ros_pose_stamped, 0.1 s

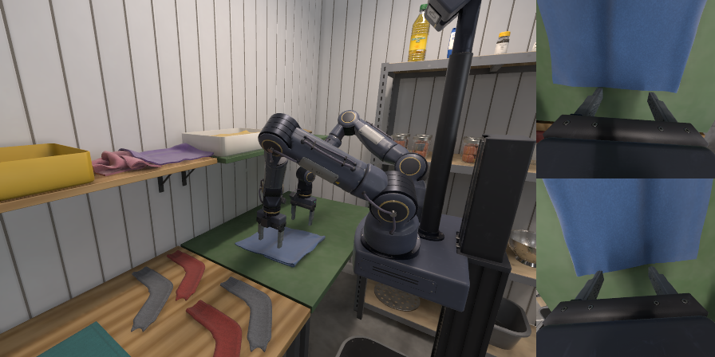R 475 -96 75, 5 0 -100, 100 -3 5, 81. L 484 153 75, 4 0 -100, -100 3 -4, 82. Base. Camera -36 909 585, 55 -79 -27, -82 -58 1
right_pose: {position: {x: 0.4747, y: -0.0962, z: 0.0750}, orientation: {x: 0.719, y: 0.694, z: 0.016, w: 0.018}}
right_gripper: {position: 0.0811}
left_pose: {position: {x: 0.4838, y: 0.1528, z: 0.0748}, orientation: {x: -0.696, y: 0.718, z: -0.017, w: 0.014}}
left_gripper: {position: 0.0815}
base: {forward: 0.0000, left: 0.0000, turn_left: 0.000}

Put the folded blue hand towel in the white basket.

right_pose: {position: {x: 0.5003, y: -0.0951, z: 0.0641}, orientation: {x: 0.719, y: 0.695, z: 0.000, w: 0.000}}
right_gripper: {position: 0.0842}
left_pose: {position: {x: 0.5086, y: 0.1526, z: 0.0639}, orientation: {x: -0.696, y: 0.718, z: 0.001, w: -0.002}}
base: {forward: 0.0001, left: -0.0001, turn_left: 0.000}
